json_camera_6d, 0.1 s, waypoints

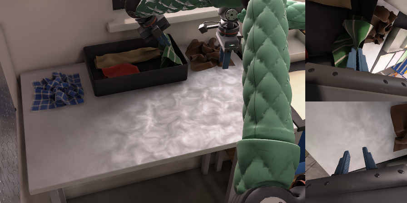R 253 -140 1376, 1 76 65, -12 -65 75, 33. L 52 -222 1490, 51 54 67, 81 -56 -16, 3. Camera 943, 0 -75 -66
{"right": {"position": [0.253, -0.140, 1.376], "rotation": [-0.992, 0.085, -0.090, -0.124, -0.649, 0.751], "gripper": 0.033}, "left": {"position": [0.052, -0.222, 1.490], "rotation": [-0.292, -0.629, 0.721, 0.811, -0.562, -0.162], "gripper": 0.003}}

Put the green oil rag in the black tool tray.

{"right": {"position": [0.253, -0.140, 1.377], "rotation": [-0.992, 0.085, -0.090, -0.124, -0.649, 0.751], "gripper": 0.033}, "left": {"position": [0.021, -0.193, 1.502], "rotation": [-0.295, -0.626, 0.722, 0.832, -0.540, -0.128], "gripper": 0.001}}
